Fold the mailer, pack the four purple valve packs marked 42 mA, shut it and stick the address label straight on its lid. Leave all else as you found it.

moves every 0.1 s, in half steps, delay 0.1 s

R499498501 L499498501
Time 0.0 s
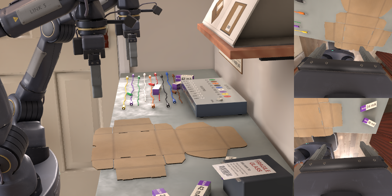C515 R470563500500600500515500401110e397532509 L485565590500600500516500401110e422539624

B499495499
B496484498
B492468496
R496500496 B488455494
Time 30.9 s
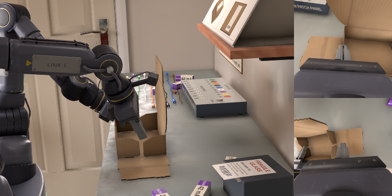C515 R497599514539584538505539408000e400533472 L488613589581557509511500401003e389528612

R540520423543514466500 L499498501497500500500
R536524427539512468500 L497498503489500497500
R531526438532512472500 L497496506479500496500
R515526470518506484500 L497496509474500498500
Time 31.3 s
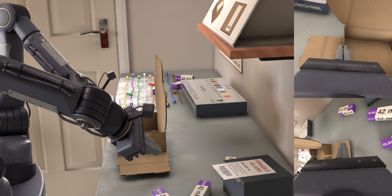C515 R505604498559560554507562422000e400533470 L488613589582557505511492401003e388528614

R503526500 L497496509473500496500
R495520531 L497498506477500498500
R493512554 L496500504484500499500
R492502561
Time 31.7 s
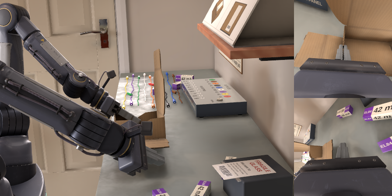C515 R505609503561557555509564424000e403534469 L488613590583556496511477403003e386529619

R492494558494500500500 L497498500501500499500
R493482545483500498500 L500498494517500500500
R494472536473500496500 L500498492528500502500
R495470534469500498500 L500498492528500502500
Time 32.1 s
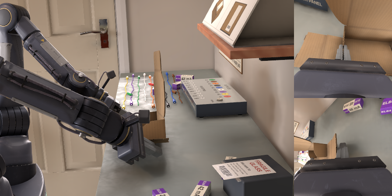C515 R504606513562562548509556417000e400533471 L488613589582557501511487401003e387528616

R497470538469500498500 L500500494526500502500e509494464
R495470540470500497514 L498502496517500502500
R493468543469500495500
R493466545467500497540 L499500501503500500500
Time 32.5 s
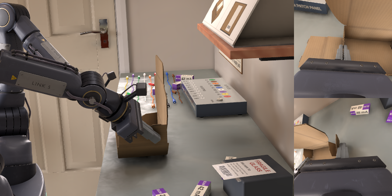C515 R503600521563570534511535407003e398532472 L488614588581558508511499401003e389528611

R495464543467502497500
R497460535467502497539 L499498501
R497470533470500497500e522498518
R495486534474500498500
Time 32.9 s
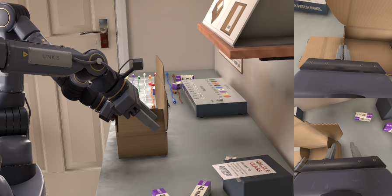C515 R502593529565574517511513401056e403532475 L488613589581558509511499401003e389528611

R495504540479500496500
R495522540484500496500
R492540537
R492552531497500500500
